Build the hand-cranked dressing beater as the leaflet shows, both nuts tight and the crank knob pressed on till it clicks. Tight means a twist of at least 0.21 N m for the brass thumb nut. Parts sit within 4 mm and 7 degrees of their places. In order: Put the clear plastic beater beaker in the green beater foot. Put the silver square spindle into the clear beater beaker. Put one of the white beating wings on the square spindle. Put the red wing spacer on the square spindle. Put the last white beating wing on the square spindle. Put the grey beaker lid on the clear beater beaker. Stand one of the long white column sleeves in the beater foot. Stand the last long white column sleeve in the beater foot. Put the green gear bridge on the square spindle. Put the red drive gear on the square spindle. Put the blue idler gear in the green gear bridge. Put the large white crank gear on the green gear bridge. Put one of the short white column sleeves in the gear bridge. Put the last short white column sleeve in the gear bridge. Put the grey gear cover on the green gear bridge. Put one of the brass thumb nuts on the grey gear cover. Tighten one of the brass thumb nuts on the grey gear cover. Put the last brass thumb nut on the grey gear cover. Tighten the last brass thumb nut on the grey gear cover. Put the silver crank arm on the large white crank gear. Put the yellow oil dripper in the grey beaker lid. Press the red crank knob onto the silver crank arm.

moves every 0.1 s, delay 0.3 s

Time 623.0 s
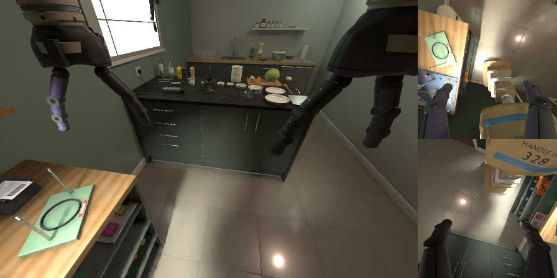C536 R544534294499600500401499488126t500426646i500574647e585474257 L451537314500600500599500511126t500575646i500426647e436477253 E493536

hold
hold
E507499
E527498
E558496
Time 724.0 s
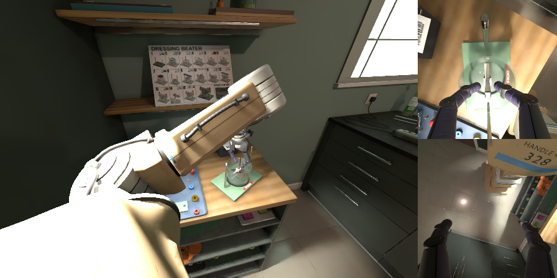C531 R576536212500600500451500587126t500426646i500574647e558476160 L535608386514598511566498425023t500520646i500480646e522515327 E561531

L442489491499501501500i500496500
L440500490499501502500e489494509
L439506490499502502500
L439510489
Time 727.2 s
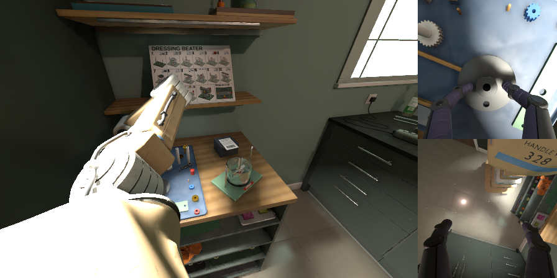C531 R577536212500600500451500587126t500426646i500574647e559476160 L441635370511599509561500421050t500533646i500466647e474530361 E561531

Li500505500
Li500505500
Lt500495499i500505499
Lt500488497i500515496
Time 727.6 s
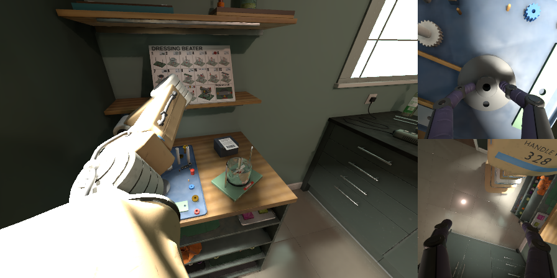C531 R577536213500600500451500587126t500426646i500574647e559476160 L441635370511599508561500421041t500530646i500472647e473530361 E561531

Lt500481494i500525491
Lt500482494i500527490
Lt500481493i500528489
hold
hold
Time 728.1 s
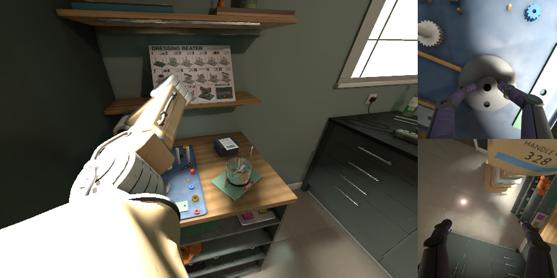C531 R577536212500600500451500587126t500426646i500574647e559476160 L441635370511599508561500421034t500525645i500475646e474530361 E561531

L501485499500499500500e502489497
L504471500500497500500e510481494
L514460501500492500500
L525454503500486500500
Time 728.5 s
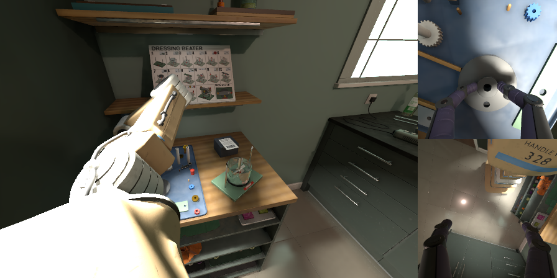C531 R577536212500600500451500587126t500426646i500574647e559476160 L442633370511599508561500421033t500525645i500475646e474528360 E561531

L537453506500479500500
L545457508500475500500
L550462508500473500500
L553466509500471499500
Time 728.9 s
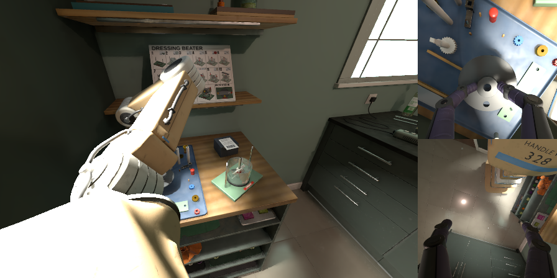C531 R577536212500600500451500587126t500426646i500574647e559476160 L452614372509599511576500435033t500525645i500475646e489515353 E561531

L554471509500470499500e540484459
L556473509500470500500e534488459
L557476509500470500500e528493463
L559479509501469499500e521496468
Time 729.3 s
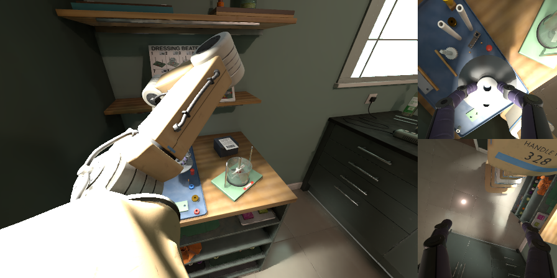C531 R577536212500600500451500587126t500426646i500574647e559476160 L475600377503599514596500473033t500525645i500475646e509506335 E561531

L558483509501468499500e514497477
L557486509500469499500e507498487
L558491509500469499500e503501497
L558496509500468499500e499504507
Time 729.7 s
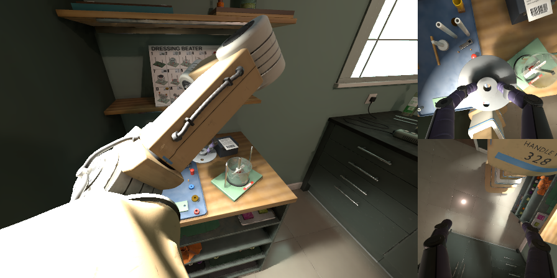C531 R577536213500600500451500587126t500426646i500574647e558476160 L500591381496599514598501519033t500525645i500475646e518504322 E561531

L554505509500470499500e497509516
L547513507501475499500
L532518504501482498500
L515519501500490498500
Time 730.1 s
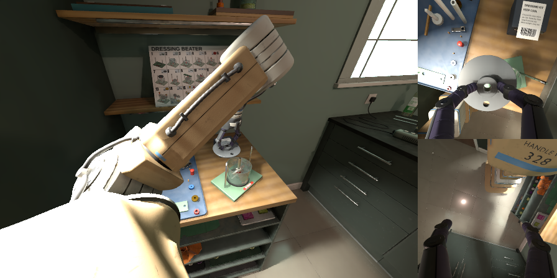C531 R577536213500600500451500587126t500426646i500574647e559476160 L525591386490599511580501560033t500525645i500475646e519506324 E561531

L504512500
L500504499
hold
hold
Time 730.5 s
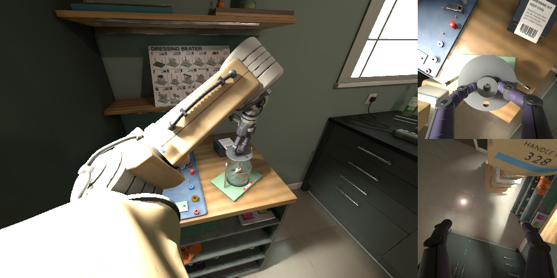C531 R576536212500600500451500587126t500426646i500574647e559476159 L534598387489599509568501574033t500525645i500475646e519512328 E561531

hold
L500499498
L502501496
L502502496
L501502497
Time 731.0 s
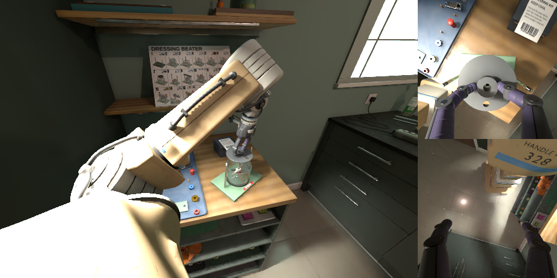C531 R577536212500600500451500587126t500426646i500574647e559476159 L534599387490599509568500573033t500525645i500475646e519512328 E561531

L500503497
L499503498
L499503499
L499503499
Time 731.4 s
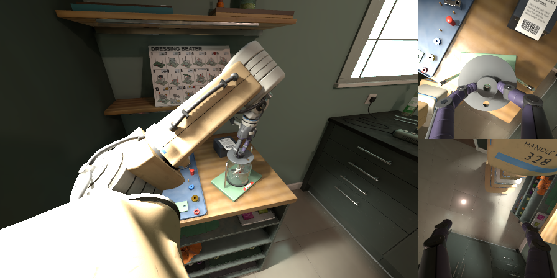C531 R576536212500600500451500587126t500426646i500574647e559476159 L535600386490599509568500573033t500525645i500475646e520513328 E561531

L499503498
L499503498
L499504498
L500504498
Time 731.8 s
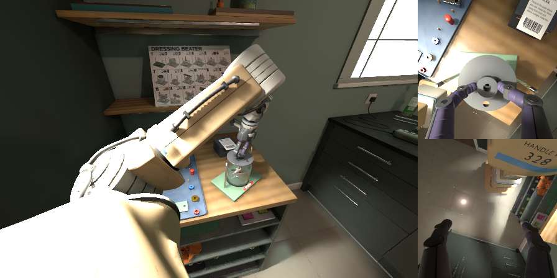C531 R576536212500600500451500587126t500426646i500574647e559476159 L535603386490599509568500573033t500525645i500475646e521514328 E561531

L500504498
L499504499
L499503499
L499503499
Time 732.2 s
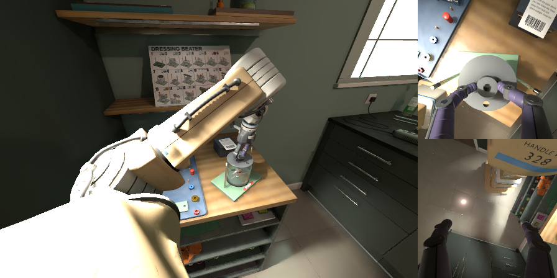C531 R576536212500600500451500587126t500426646i500574647e559476159 L535605386490599509568500573033t500525645i500475646e521515328 E561531

L499504498
L499504498
L499503499
L499503499
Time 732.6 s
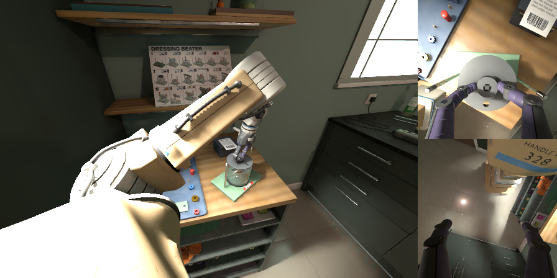C531 R576536212500600500451500587126t500426646i500574647e559476159 L535608386490599509568500573033t500525645i500475646e522517329 E561531

L499504498
L500504498
L500503499
L499503499e502508502
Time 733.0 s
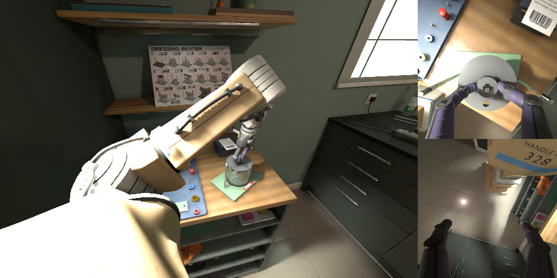C531 R576536212500600500451500587126t500426646i500574647e559476159 L535610386490599509568500573033t500525645i500475646e522518329 E561531

L499504498e502509503
L499503498e501506502
L499501499
hold
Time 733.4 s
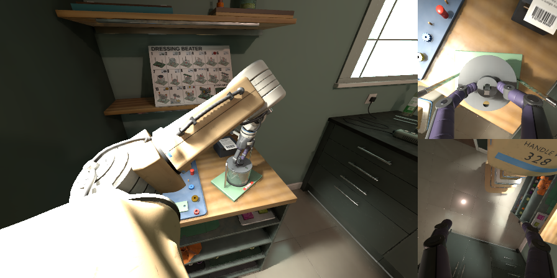C531 R577536212500600500451500587126t500426646i500574647e558476160 L535612386490599509568501573033t500525645i500475646e523520329 E561531

hold
hold
Lt500491498i500515496
Lt500501500i500501500
Lt500502500i500498500
Lt500504500i500496500
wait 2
Lt500502500i500498500
